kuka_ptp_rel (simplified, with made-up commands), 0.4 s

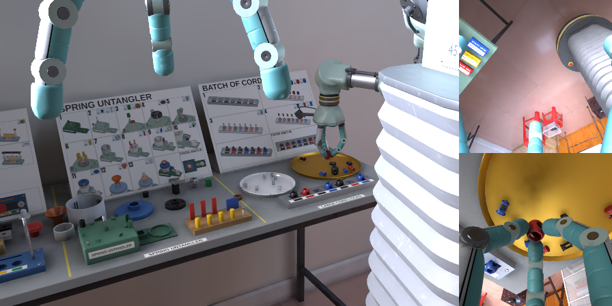R joints -38 36 58 90 88 -115 141, 68 -662 68, 0 -1 -100, -83 -55 0, 18, tips 0 -17 147, 15 9 146, -15 9 146. L joints 122 37 -109 80 -105 118 -90, 538 260 497, 0 0 -100, 0 -100 0, 142, tips 0 82 147, 71 -41 147, -71 -41 147. Torso joints 471. Base. Camera 536 581 553, -12 -93 -34, -99 15 -5

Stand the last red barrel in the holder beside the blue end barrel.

R: PTP_REL {A1 -2.53, A2 -2.46, A3 -0.50, A4 5.97, A5 0.83, A6 -0.27, A7 -26.41}
R: GRIP(3.1)
